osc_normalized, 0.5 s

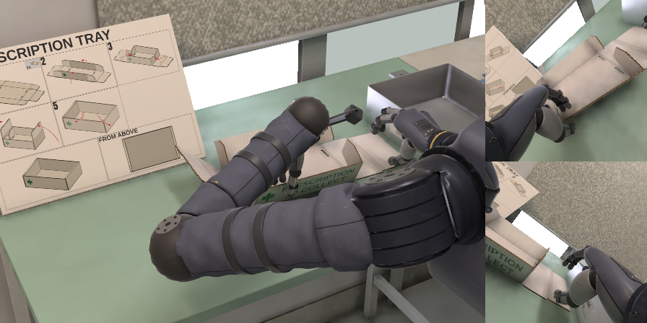R 505 -155 68, 67 -4 -74, 74 -5 67, 51, tips 15 14 124, 24 80 125, 6 80 125, -10 40 66, -22 39 60. L 521 76 52, 0 0 -100, -99 14 0, 28, tips 16 -26 124, 23 -69 125, 6 -70 125, -10 -40 65, -21 -39 58. Base. Camera -473 782 882, 72 -44 -54, -53 -84 -1

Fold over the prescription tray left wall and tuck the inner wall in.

[0.000, 0.003, -0.001, 0.000, 0.000, 0.000, -0.07, 0.000, 0.000, 0.000, 0.000, 0.000, 0.000, 0.000, 0.000, 0.000, 0.000, 0.000, 0.000, 0.000, 0.000, 0.000, 0.012, -0.003, -0.050, 0.000, 0.000, 0.000, 0.56, 0.001, -0.041, 0.001, 0.000, 0.041, -0.002, 0.000, 0.042, -0.002, 0.000, 0.000, -0.005, 0.000, 0.000, 0.000, 0.000, 0.000, 0.000]
